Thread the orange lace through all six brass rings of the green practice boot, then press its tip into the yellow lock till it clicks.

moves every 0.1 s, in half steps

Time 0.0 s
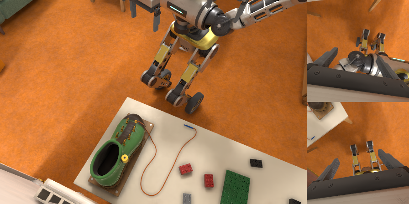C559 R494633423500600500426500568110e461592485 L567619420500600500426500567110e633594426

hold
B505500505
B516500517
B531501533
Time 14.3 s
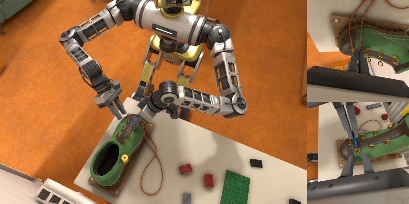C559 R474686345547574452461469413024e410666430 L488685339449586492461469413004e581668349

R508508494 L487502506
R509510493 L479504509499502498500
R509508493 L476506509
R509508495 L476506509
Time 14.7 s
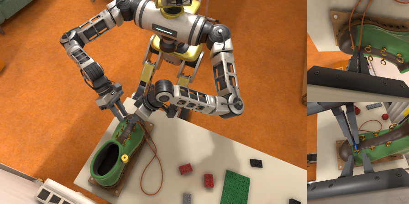C559 R475688343547574452461469413018e412667428 L484686340450586492460469414004e578668348

R508508497 L479504506
L488502504
R502502499
hold
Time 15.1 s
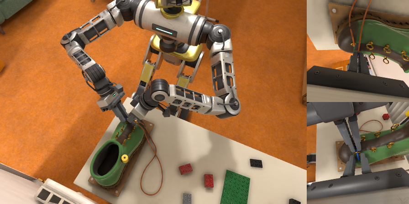C559 R476689343547574452461469413016e412667428 L481687341450586492460469414004e575668348

hold
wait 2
R500500500500500500484
hold
hold
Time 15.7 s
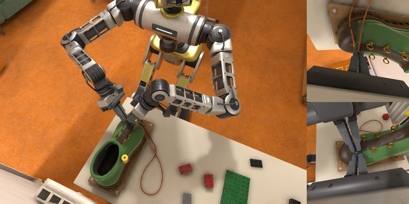C559 R476689343547574452461469413004e412667427 L482687341450586492460469414004e575668348

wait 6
R500500503
hold
hold
hold
L499500498498500501511
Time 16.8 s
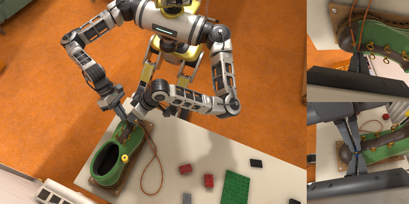C559 R476689343547574452461469413004e412667428 L482687341450586492460469414004e575668348

hold
L500500500500500500500
hold
R493502501 L503498500
R482504504 L504492502
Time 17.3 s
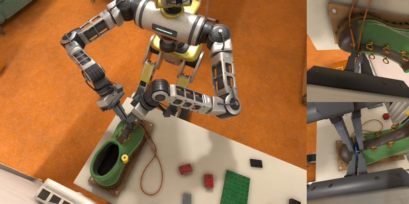C559 R475689343547574452461469413004e412667428 L482686341450586492460469414015e575668348

R473506508 L507488502
R469506512 L508486501
R467504513 L511484501
R467502513 L513482500501500502500
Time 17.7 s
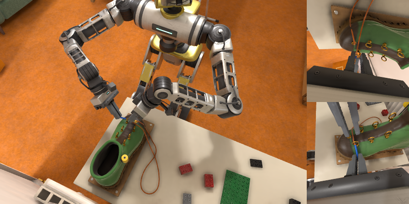C559 R470690346548574452461469413004e409668433 L484684342450586492460468414015e577667348

R465490517502502503500 L527482492505502506500
R463472524502502506500 L545478480508504514500
R460456530501502507500 L562474471513506520500
R455450533502502509500 L571470467516508523500
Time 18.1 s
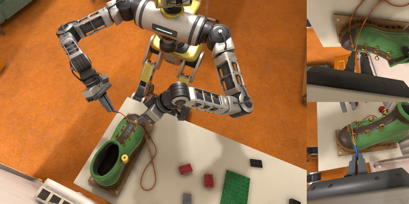C559 R460684351544576452461468414004e406665438 L494678337440580500460471413015e587667349

R470450524503504510500e487460510 L568474467514508524500
R505458503507504512500 L558478470512506521500
R542476482508504514500 L537490479508504514500
R568494467509504511500 L513502490505502506500
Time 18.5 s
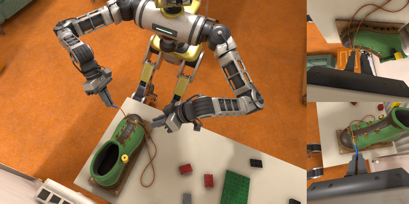C559 R462677352536581455461469413004e406657434 L504674332431572508461472413015e600669354

R580504459507504509500 L496508498
R583508457507504509500 L491508502
R583508457507504509500 L490510503
R583506457507504509500 L490510503
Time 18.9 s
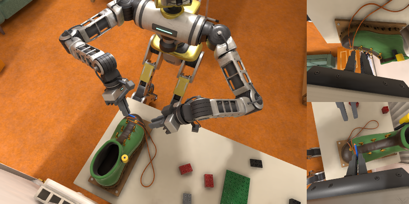C559 R481678342528587460461472412004e418654417 L503676332430571509461472412015e599670354

R576506460505504509500 L490510500
R562506469503504508500 L490512500
R539502479502502503500 L487514503
R520500489501500502500 L484516502
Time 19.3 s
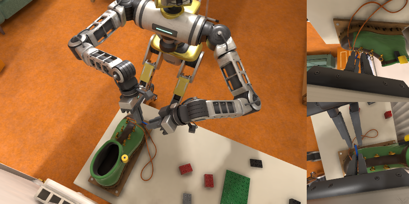C559 R492679336523589461460473412004e430651406 L501678332430571509460472412015e598671354

L486514501
R500500500
hold
hold
L500500500500500500485
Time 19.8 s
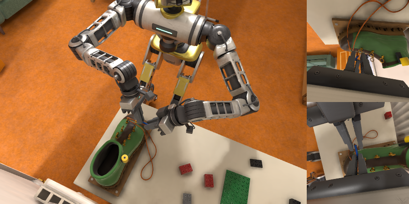C559 R493679336523589461461472412004e431651405 L499680332430571509461472412015e597672354

hold
hold
hold
hold
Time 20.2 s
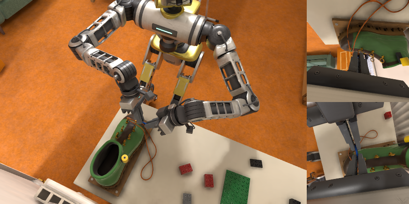C559 R493679335523589461461472412004e431651405 L499680332431571509460473412004e597672354

hold
R501500502500500500519
hold
hold
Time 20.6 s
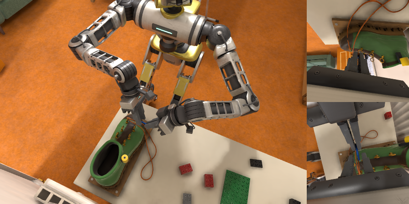C559 R493679336523589461460472412023e431651405 L499680332430571509461472412004e597672354

hold
R494500499501502502500 L499504498500502503500
R490500500502502509500 L498512494501502507500
R481502502502504516500e502474496 L497522490503504513500
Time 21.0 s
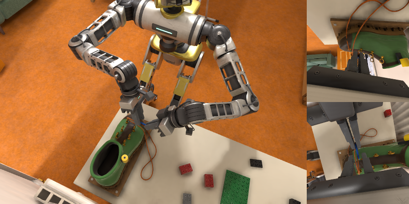C559 R492679336519590462461471413023e431650405 L498682331428569510460471413004e597673354

R474504503503506523500e505470496 L495530484505506519500
R467508501504508525500e511478494 L494536479504508525500e500520510
R470512498504508525500 L493538478503508526500e499538521
R476516499503508520500 L497534480503506523500
